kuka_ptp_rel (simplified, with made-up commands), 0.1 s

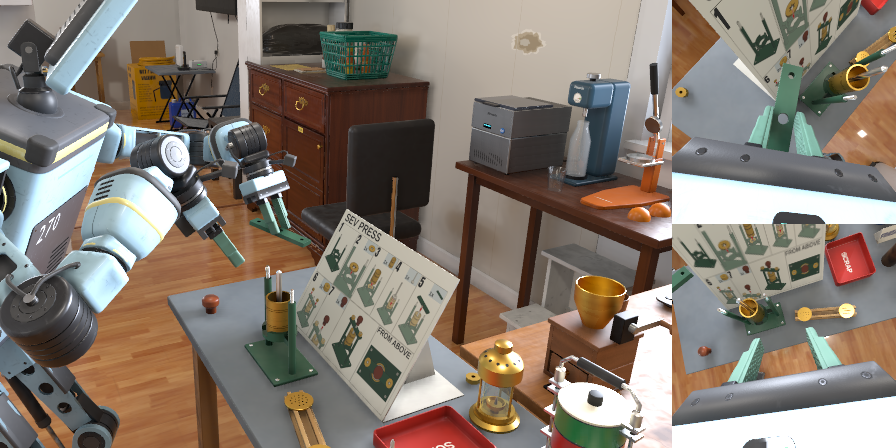R joints 91 44 -48 126 -113 99 43, 486 -171 314, 48 22 -85, 42 -91 1, 60. L joints 92 43 -61 111 -112 85 30, 539 159 236, 37 -25 -90, -53 -85 2, 30. Torso joints 437. Base. Camera 679 -1210 765, -1 94 -35, 100 2 2

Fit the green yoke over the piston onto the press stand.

L: PTP_REL {A1 1.02, A2 -2.97, A3 0.16, A4 -2.13, A5 1.86, A6 -0.74, A7 -4.95}
L: GRIP(0.0)
